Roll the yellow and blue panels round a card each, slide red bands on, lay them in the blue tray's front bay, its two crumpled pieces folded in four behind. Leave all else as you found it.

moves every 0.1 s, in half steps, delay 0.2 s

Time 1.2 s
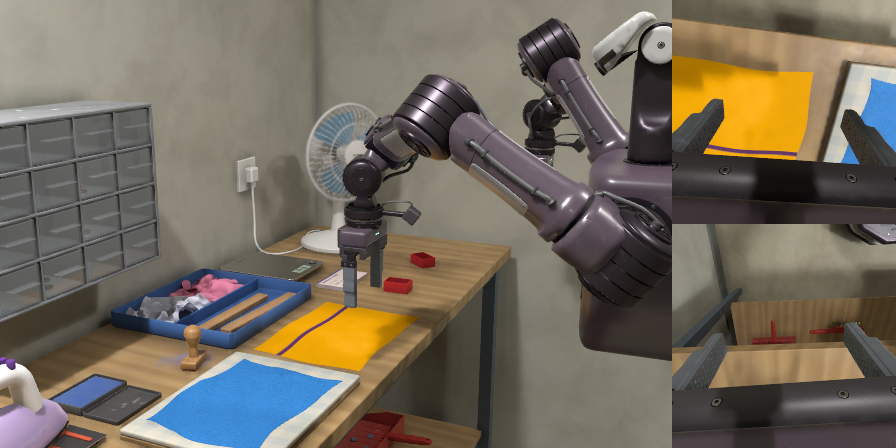C514 R617603680500600500461500408110e600512606 L516621581500600499459500409110e538533510

L520550565502502500500
L519544559
L518538551e517550555
L513528537502502502500e514542543
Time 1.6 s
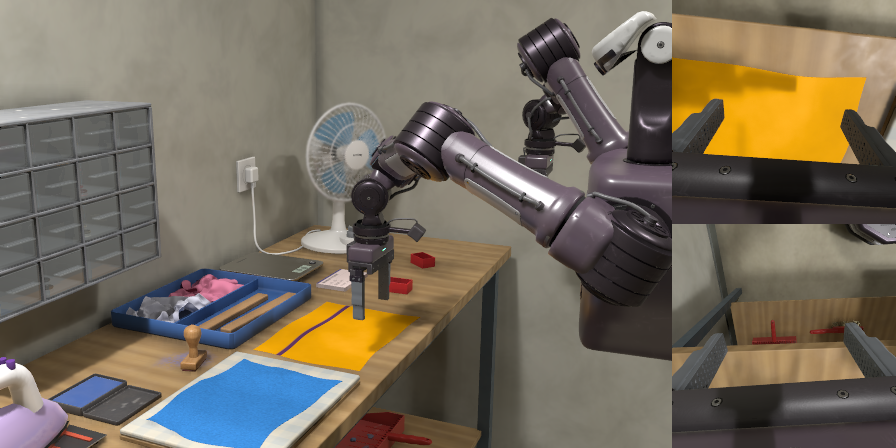C514 R616603680500600500461500408110e600512606 L520632596501600499457500410110e540543524

L508518521
L505508510
hold
hold
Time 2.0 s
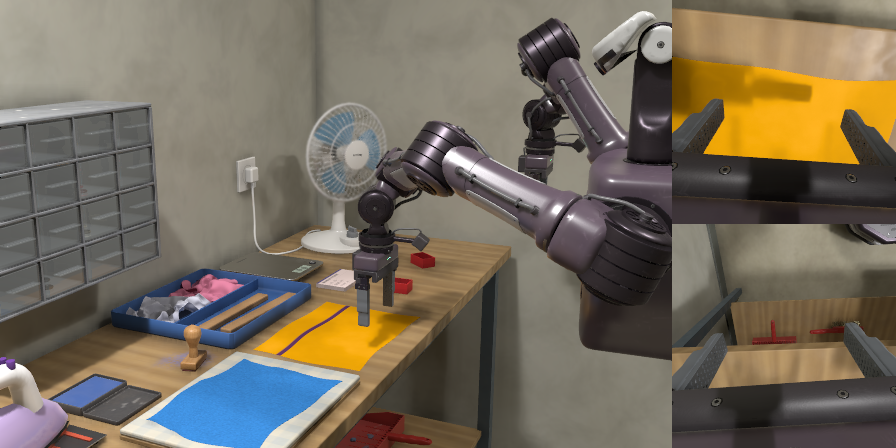C514 R617603680500600500461500408110e600512606 L522637602500600500456500410110e542549530

hold
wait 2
L501496494
L501496492
hold
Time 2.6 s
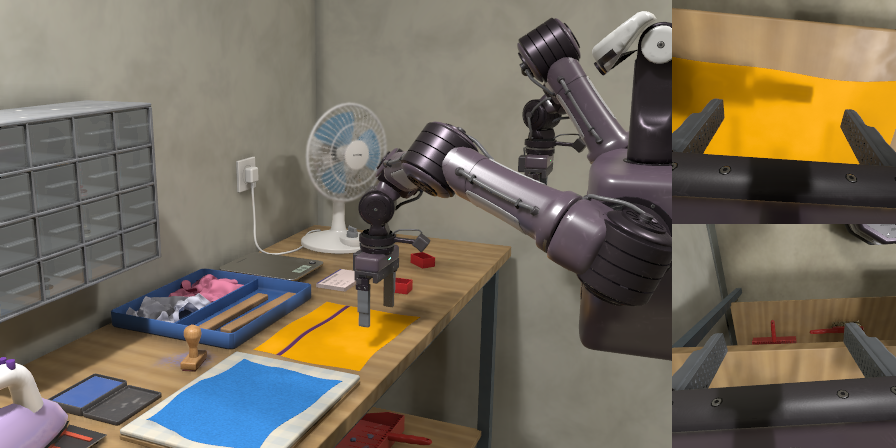C514 R617603680500600500461500408110e600512606 L522637602500600500456500410110e542549530

hold
L502500498
L502508498
L502520498
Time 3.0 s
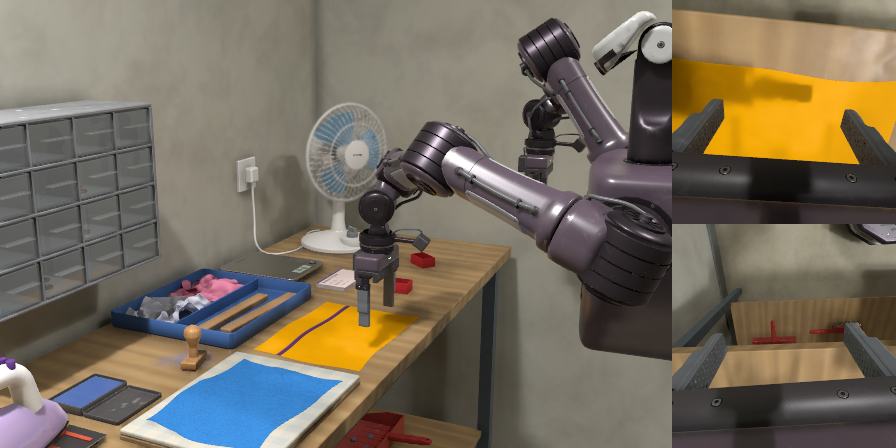C514 R617603680500600500461500408110e600512606 L522637602500600500457500410110e542549530

L502534496
L502542496e493540509
L502538496
L500524496
